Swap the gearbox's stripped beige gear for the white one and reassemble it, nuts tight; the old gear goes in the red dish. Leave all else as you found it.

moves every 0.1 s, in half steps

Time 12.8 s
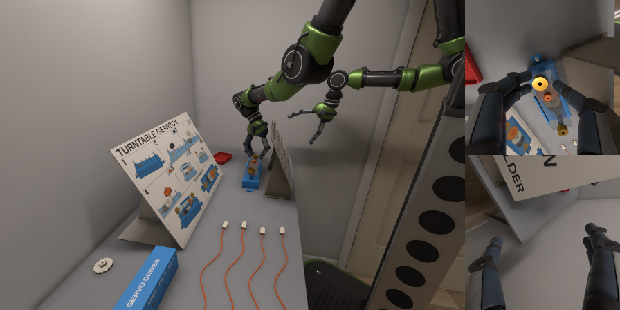C523 R578567480437571531437429532126t500425646i512574647m488574647e679502430 L526591462500600500578500438032t500525645i512476646m488476646e550502402

L500504500
L500504498
L500506498
hold
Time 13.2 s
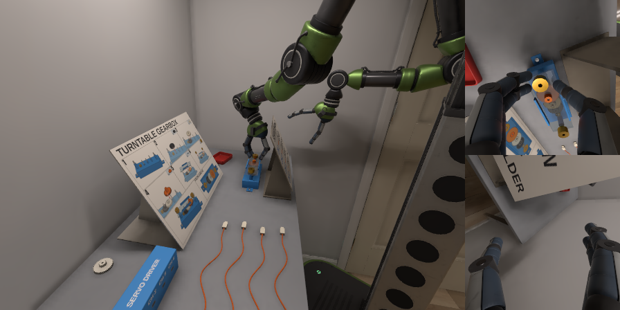C523 R578567480437571531437429532126t500425646i512574647m488574647e679502430 L526593462500600500579500438033t500525645i512476646m488476646e549501403

L502504498
L502506498
L500498498
hold
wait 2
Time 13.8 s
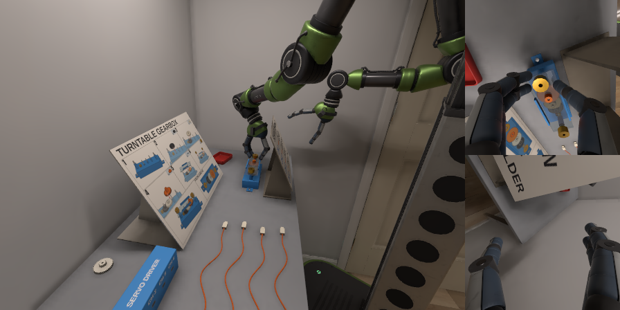C523 R578567480437571531436429532126t500425646i512574647m488574647e679502430 L526592462500600500578500438033t500526645i512476646m488476646e549501403

hold
L502500498
Lt500499500i500501500m500501500
L502498498t500496500i500504500m500504500
L502496498t500496500
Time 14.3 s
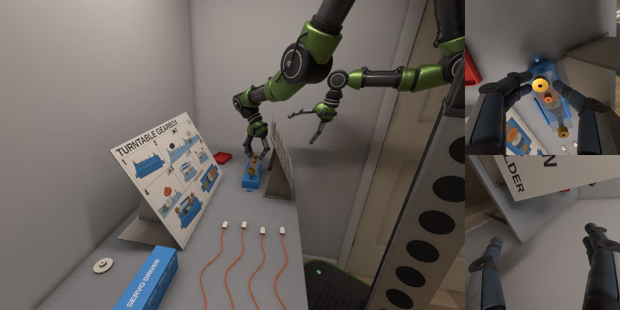C523 R578567480437571531437429532126t500425646i512574647m488574647e679502430 L526592462500600500578500438029t500524645i512477646m488477646e549501403

L500494498t500496500i500504500m500504500
Lt500496500i500504500m500504500
Lt500496500i500504500m500504500
Lt500496500i500504500m500504500
